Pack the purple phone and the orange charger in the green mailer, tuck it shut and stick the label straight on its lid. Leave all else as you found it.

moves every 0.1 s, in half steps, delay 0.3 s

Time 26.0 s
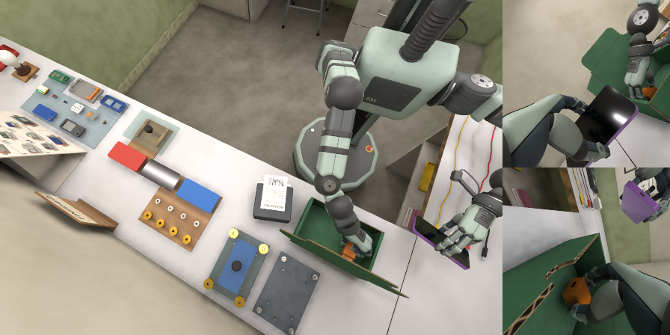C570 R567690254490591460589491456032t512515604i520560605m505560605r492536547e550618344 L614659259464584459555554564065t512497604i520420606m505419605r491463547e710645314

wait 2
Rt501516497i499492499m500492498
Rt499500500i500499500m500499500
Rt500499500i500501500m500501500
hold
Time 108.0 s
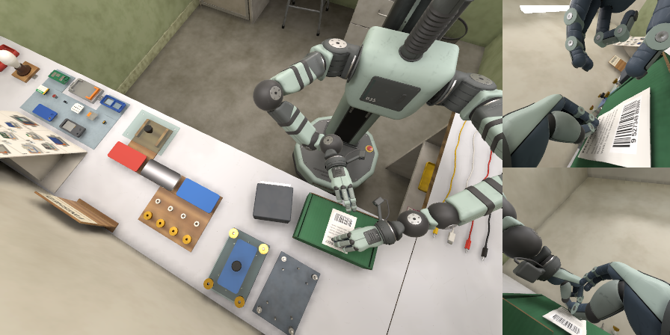C570 R562665284524545414476417450030t513518604i520561605m505561605r492534555e503641363 L551677258441578482575562523000t513462603i521459605m505460606r491465550e662632296

R447452541t500491500i500509500m500509500 L506480517
R440448542 L516476541t500499500i498501500m500500499r500500501
R448454538 L521490545t500498499i498502499r500500502
R463468528 L515512533t500496499i498503499m500501498
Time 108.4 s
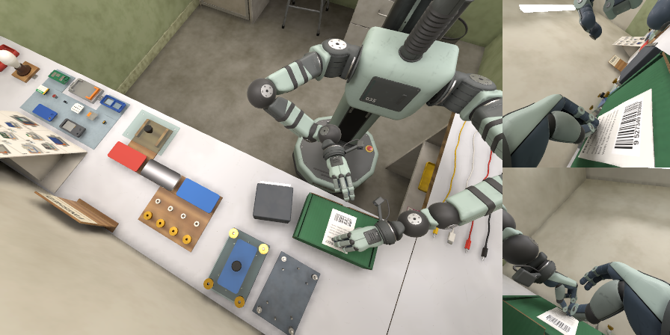C570 R557660292524544414475417451040t513513605i520566605m505566605r492534555e495640376 L551676259441579482575561523000t513462603i521459605m505461605r491465550e663631296

R478484514 L508524516t500493497i498504498m499503497r501500500
R490494503 L505524504t501490497i498505498m499504497r500500498
L503512501t501489496i498507497m499505497
L501504502t500499500i499505499m500503500r500500498
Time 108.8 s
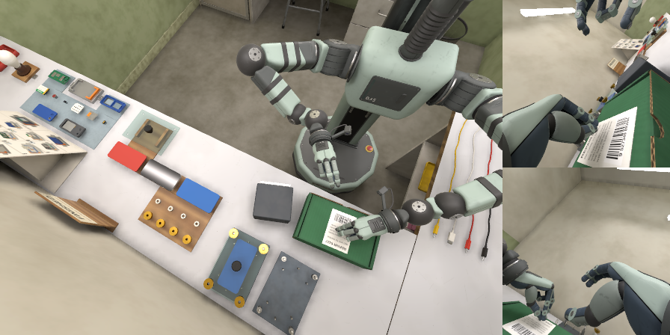C570 R548651299524544413475416451049t513509605i520570605m505570605r492534555e491632394 L554675267441579482575561523000t513463604i520459605m505460605r491465552e666630297

L503492505t500498499i498506498m500505499r500499498
L506476512r500499500
L512472528t500499500i499503499m500501499r500500501
L519486546t500497499r500501502e528494506
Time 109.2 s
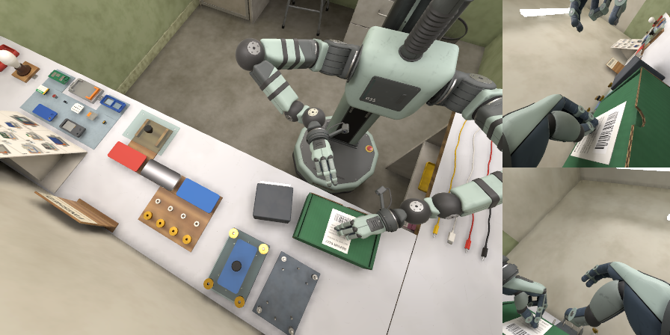C570 R547651299524544413476416451049t513508605i520570605m505570605r492534555e491632395 L555677267441579482575562523000t513461603i521458606m505460605r491465549e667630297

L521506545t500496499m500501499r500501502
L513524525i499504498m500502498
L504526507t500495498
L501516502t500494498i498505498r500500499
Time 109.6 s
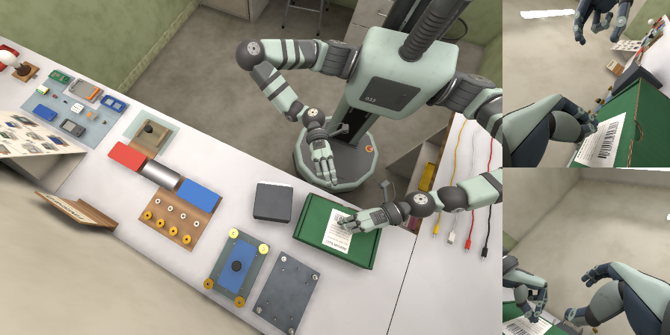C570 R547651299524544413476416451049t513508605i520570605m505570605r492534555e491632395 L557674272441579482575561523000t513463604i520458605m505460605r491465550e670627298

L501500502t500499499i498503499m500501499r500500498
L501490502t500501500r500499498
L508474503t500504500i500501500m500498500
L525454505t500512501i501492501m500488501r500500502
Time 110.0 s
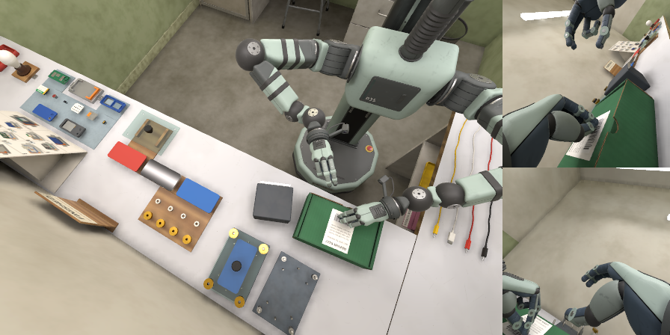C570 R547651299524544413476417451049t513508605i520570605m505570605r492534555e491632395 L558677275441579482575562523000t513460603i521457606m505459605r491466551e672629298

L543442510t500522501i501481500m500477502r500501505
L558440513t499523501i500479500m500478501r500501506
L565442514i500485499r500501504
L564444512t499507500i499492498m500495498
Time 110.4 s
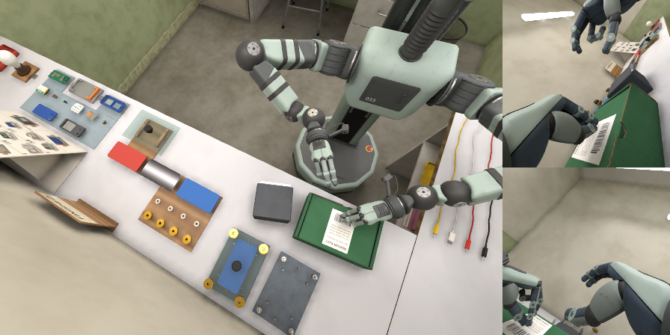C570 R547651299524544414476417451049t513508605i520570605m505570605r492534555e491632395 L562671276441579482576561523002t513468604i521454607m505452605r491465551e677625301

R501500502 L555452510t500502500i499497499m500499499
L540466509
L523480506
hold
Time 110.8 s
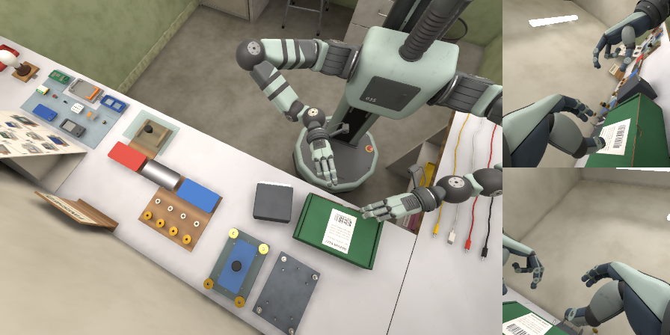C570 R547651299524544413476416451049t513508605i520570605m505570605r492534555e491632395 L575659278441579482575562523039t512487604i521435606m505435605r491466556e691621308

hold
L500500500
hold
hold
